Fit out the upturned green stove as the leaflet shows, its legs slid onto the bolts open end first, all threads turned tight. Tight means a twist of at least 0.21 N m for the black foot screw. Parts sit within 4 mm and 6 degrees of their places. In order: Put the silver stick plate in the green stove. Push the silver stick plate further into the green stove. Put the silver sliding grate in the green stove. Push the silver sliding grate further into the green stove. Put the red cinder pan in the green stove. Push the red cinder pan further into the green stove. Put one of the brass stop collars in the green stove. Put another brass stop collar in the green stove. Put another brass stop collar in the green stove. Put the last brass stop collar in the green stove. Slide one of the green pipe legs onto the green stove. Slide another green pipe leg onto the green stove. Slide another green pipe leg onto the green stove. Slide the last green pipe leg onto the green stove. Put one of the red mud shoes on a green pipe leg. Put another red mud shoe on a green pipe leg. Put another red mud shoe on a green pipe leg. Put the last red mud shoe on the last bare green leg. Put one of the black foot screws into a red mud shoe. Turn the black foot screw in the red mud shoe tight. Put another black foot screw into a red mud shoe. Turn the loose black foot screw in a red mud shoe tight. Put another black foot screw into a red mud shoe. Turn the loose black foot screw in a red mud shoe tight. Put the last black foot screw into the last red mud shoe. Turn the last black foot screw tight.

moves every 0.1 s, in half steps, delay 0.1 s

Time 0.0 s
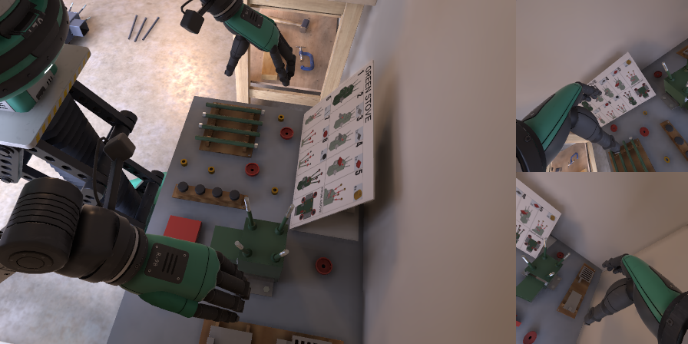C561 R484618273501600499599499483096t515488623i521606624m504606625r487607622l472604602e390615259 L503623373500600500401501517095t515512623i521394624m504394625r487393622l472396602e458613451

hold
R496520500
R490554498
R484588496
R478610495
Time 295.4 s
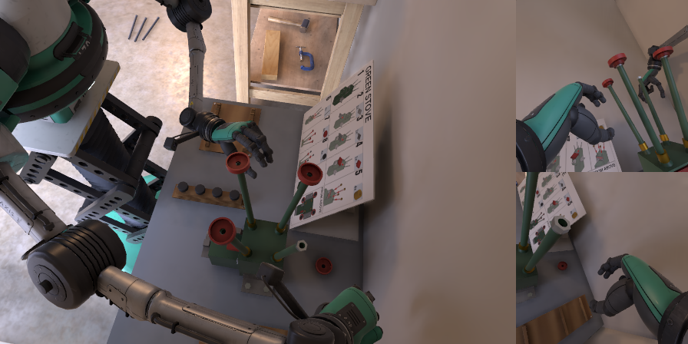C561 R537655265500600500586500552054t515512624i524581625m507581625r491540566l479539560e442624278 L504656339564530430462593506053t515488624i524419625m506419625r490460566l479461560e458647458

R498540500e500552494 Le510536508
R500538500e502548494 Le512536508
R500536500e502548494 Le512536506
R500534500e502548494 Le512536506
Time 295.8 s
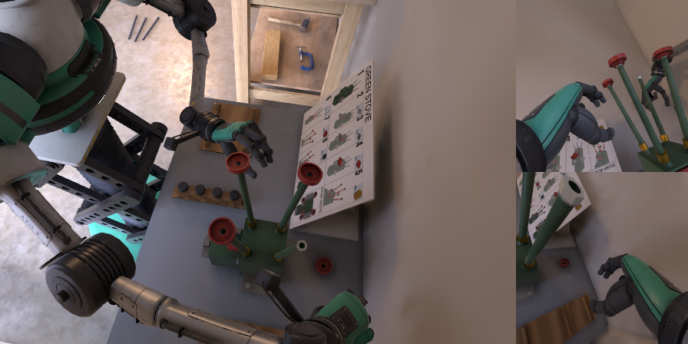C561 R537663265500600500586500552054t515512624i524581625m507581625r491540566l479539560e442635277 L504655339564530429463593506053t515488624i524419625m506419625r490460566l479461560e461655459

R500532500e502548494 L500500500e514536504
R500528502e504546492 Le514536504
R500524500e502538494 Le512532502
R500520500e502530496 L500500500e508524502
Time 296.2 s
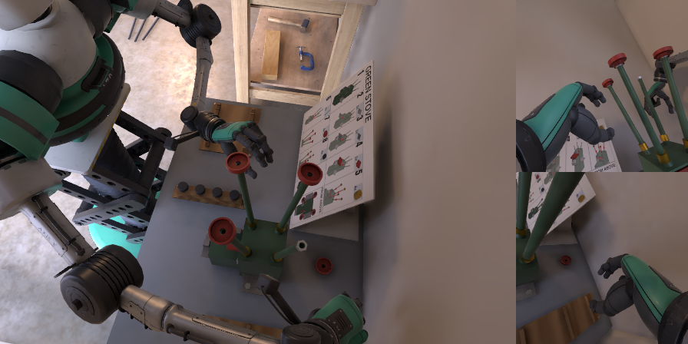C561 R537670265500600500586500552054t515512624i524581625m507581625r491540566l479539560e442645276 L504656339564530429462593506053t515488624i524419625m506419625r490460566l479461560e463663460

R498516500e500522498 Le506516500
R498514500e500518498 Le506512500
R498510500e500514498 L500502500
Re500510498 L500504500
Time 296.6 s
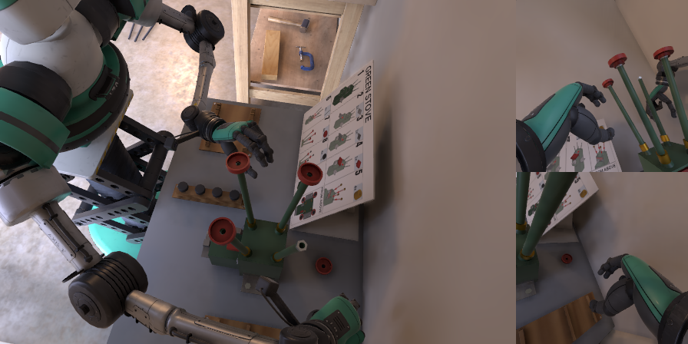C561 R537673265500600500586500552054t515512624i524581625m507581625r491540566l479539560e442649275 L504655339564530429463593506053t515488624i524419625m506419625r490460566l479461560e465666460

hold
hold
R500504500
R500508500
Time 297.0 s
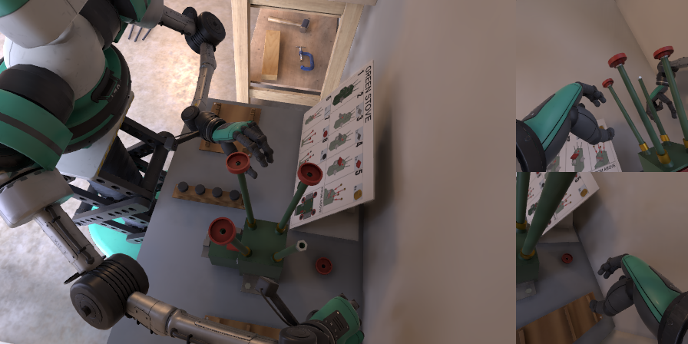C561 R537673265500600500586500552054t515512624i524581625m507581625r491540566l479539560e442650275 L504655339564530429463593505053t515488624i524419625m506419625r490460566l479461560e465666460

R500508502e500510500 L500502500e502508500
R500510502e500514498 Le504510500
R500510500e500514498
R500508498e502512500
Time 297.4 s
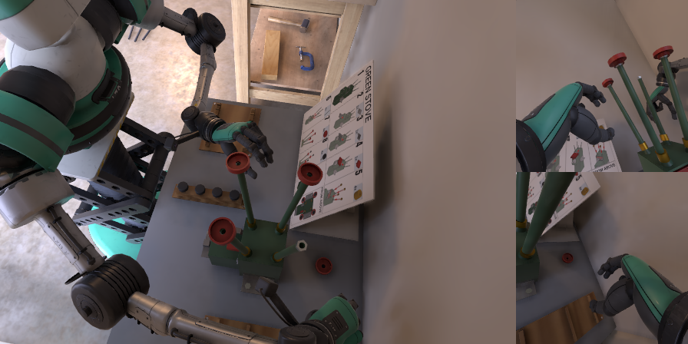C561 R537675265500600500586500552054t515512624i524581625m507581625r491540566l479539560e442652275 L504656339564530429463593506053t515488624i524419625m506419625r490460566l479461560e466668460

R500510500e502512500
R500510502e500512498
R500508500e500512498
R500508500e500512498
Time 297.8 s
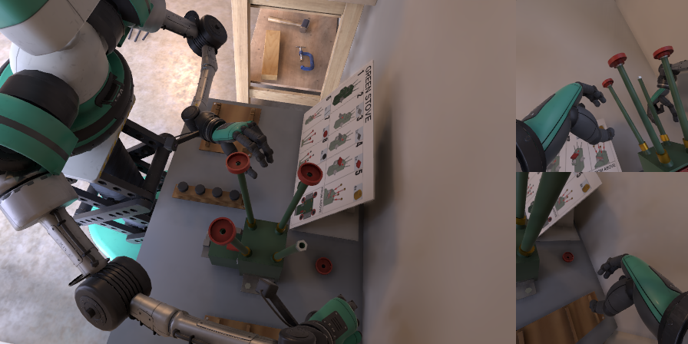C561 R537677265500600500586500552054t515512624i524581625m507581625r491540566l479539560e443655274 L504656339564530429463593506053t515488624i524419625m506419625r490460566l479461560e467670460

R500508500e500510498
R498506500e500510500
R498504500e500508500
hold
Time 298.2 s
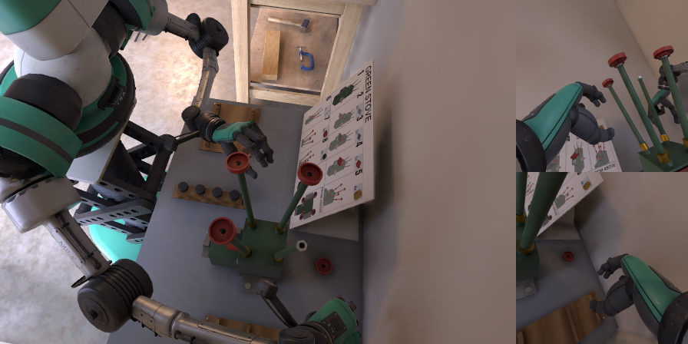C561 R537678265500600500586500552054t515512624i524581625m507581625r491540566l479539560e443657274 L504656339564530429463593506053t515488624i524419625m506419625r490460566l479461560e467671460

R500502500
R500500500
hold
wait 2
Re489488482
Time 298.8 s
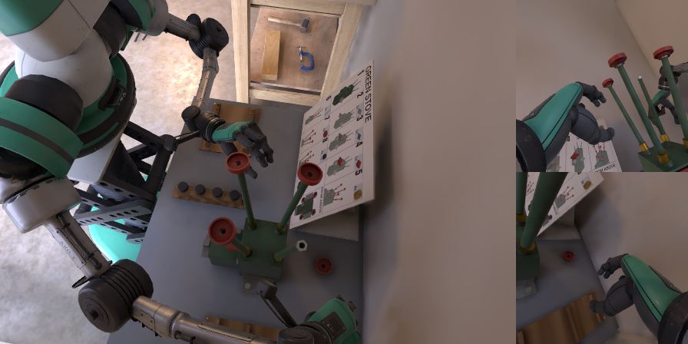C561 R537678265500600500586500552054t515512624i524581625m507581625r491540566l479539560e443657274 L504656339564530429463593506053t515488624i524419625m506419625r490460566l479461560e467671460

Re483478472
Re483476472
Re485474476
Re487478480
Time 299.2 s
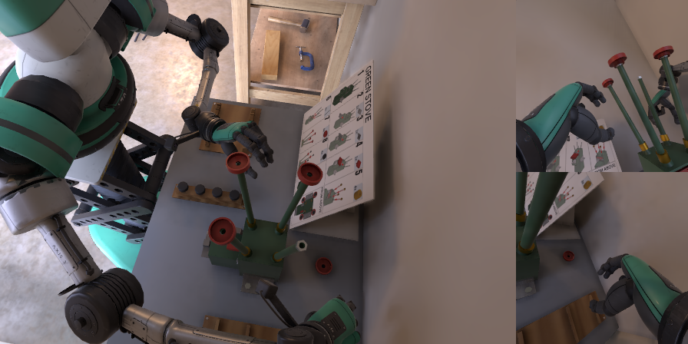C561 R537679265500600500586500552054t515512624i524581625m507581625r491540566l479539560e439652268 L504656339564530429463593506053t515488624i524419625m506419625r490460566l479461560e467671460

hold
hold
hold
hold
R512518506506506502500t500497500i500504500m500503500
